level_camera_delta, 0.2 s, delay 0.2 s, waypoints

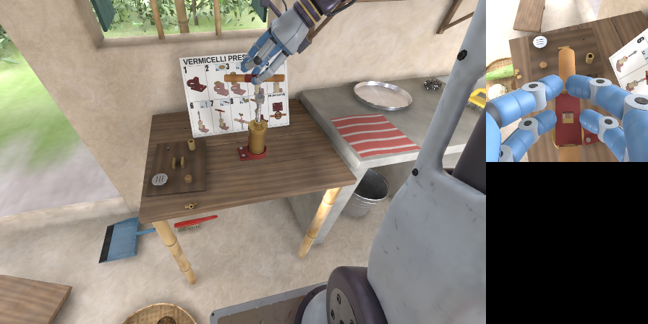R 20 220 522, -67 74 4, 3 -2 100, 1, tips 19 -10 143, 18 7 143, -18 18 146, -18 -17 147. Camera 568, 0 72 70, 100 0 0

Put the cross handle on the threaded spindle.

R515509500500500499500t500500500i500500500m500489497r500512496
